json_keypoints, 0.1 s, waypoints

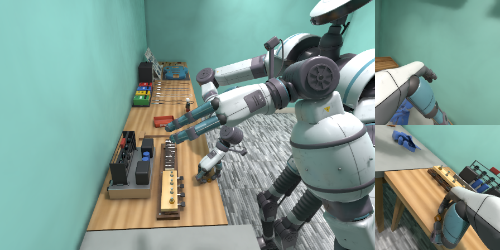R 497 -6 -1, 0 1 -100, 97 25 0, 14, tips 24 34 133, 26 83 135, 9 54 93. L 660 298 507, 60 -57 -56, -71 -70 -5, 119, tips 21 14 152, 30 -130 154, 6 -130 154. Base. Camera 764 724 738, -18 -85 -49, -98 19 3
{"right": {"points": [497.5, -7.0, 118.9, 480.9, -9.8, -1.1, 513.9, -1.5, -1.1], "thumb": [24.1, 33.8, 132.9], "index": [25.8, 82.6, 134.6], "middle": [8.6, 53.9, 93.1]}, "left": {"points": [587.4, 365.8, 574.5, 610.5, 248.9, 503.7, 708.9, 346.8, 510.3], "thumb": [21.4, 13.5, 151.9], "index": [29.9, -129.6, 153.6], "middle": [5.8, -130.1, 154.5]}, "base": [0.0, 0.0, 0.000]}

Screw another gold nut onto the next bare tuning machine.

{"right": {"points": [497.8, -7.0, 118.5, 481.2, -9.8, -1.5, 513.9, -1.5, -1.5], "thumb": [24.0, 33.7, 132.9], "index": [24.9, 82.6, 134.8], "middle": [8.6, 53.9, 93.3]}, "left": {"points": [587.8, 365.7, 574.2, 610.9, 248.9, 503.1, 709.0, 347.1, 509.5]}, "base": [0.0, -0.7, 0.000]}
